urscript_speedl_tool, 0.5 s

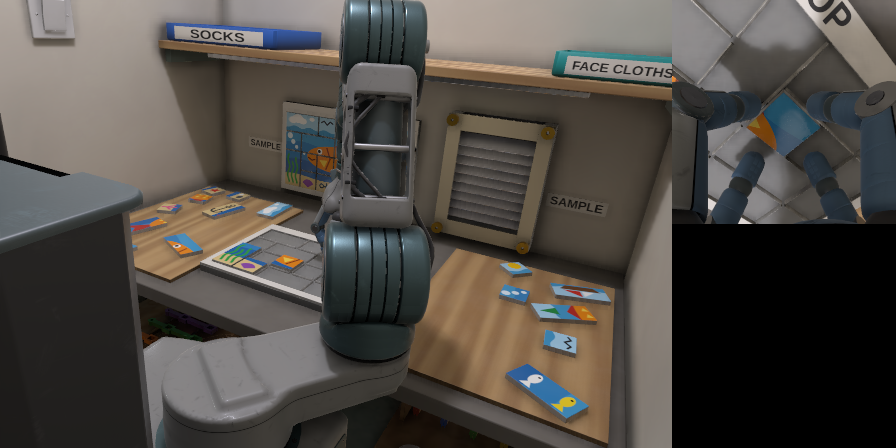R 45 411 862, 0 100 0, 88 0 -48, 57, tips 0 -38 158, 38 0 157, 0 38 157, -38 0 158. Base. Camera 455, 2 37 93, 100 -6 0

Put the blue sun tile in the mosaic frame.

speedl(in_tool([0.015, 0.086, -0.024, 0.00, 0.00, -0.23]), a=5)
rq_move(162)
set_thumb([0.000, 0.000, 0.000])
set_index([0.000, 0.000, 0.000])
set_middle([0.000, 0.000, 0.000])
set_ring([0.000, 0.000, 0.000])
set_base([0.000, 0.000, 0.000])
